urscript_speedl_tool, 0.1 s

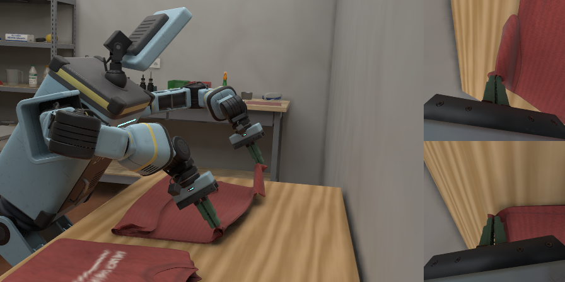R 28 434 1352, 56 83 -9, -81 56 14, 4. L 184 367 1860, 49 87 -8, -81 49 32, 2. Base. Camera 492, 1 16 99, 100 -5 0

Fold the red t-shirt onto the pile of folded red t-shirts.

speedl(in_tool([0.003, 0.027, -0.031, 0.23, 0.01, -0.02]), a=5) # right
rq_move(241) # right
speedl(in_tool([0.004, 0.065, -0.086, 0.21, 0.01, -0.20]), a=5) # left
rq_move(243) # left
set_base([0.000, 0.000, 0.00])
